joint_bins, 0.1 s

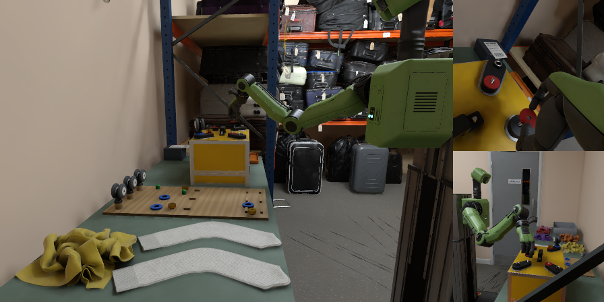R joints 53 40 77 -105 36, 573 -542 243, 0 -4 -100, 44 -90 3, 15, tips 17 25 107, 18 66 108, 6 45 64, -10 42 57. Torso joints 674. Base. Camera 514 869 391, 7 -98 -20, -100 -7 0

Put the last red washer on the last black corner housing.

125 128 128 129 131 0 128 128 128 128 128 128 128 128 128 128 128 128 128 128 128 128
